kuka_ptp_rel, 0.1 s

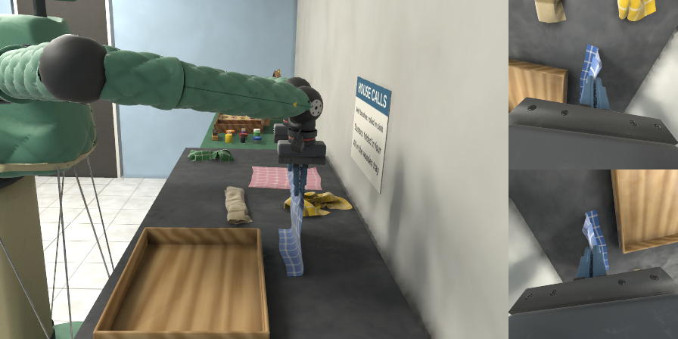R joints 103 55 -111 94 96 -79 -54, 832 -409 1059, 0 0 -100, -100 0 0, 2. L joints 82 4 -81 75 80 -96 -20, 830 -212 1061, 0 0 -100, 100 1 0, 2. Torso joints 754. Base. Camera 720 -1458 1431, 0 96 -29, 100 0 2

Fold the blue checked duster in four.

R: PTP_REL {A1 -0.27, A2 -1.07, A3 -0.78, A4 -1.67, A5 0.38, A6 0.94, A7 -0.73}
R: GRIP(0.3)
L: PTP_REL {A1 -0.27, A2 -0.51, A3 -0.27, A4 -1.88, A5 -0.35, A6 0.65, A7 -1.32}
L: GRIP(0.5)
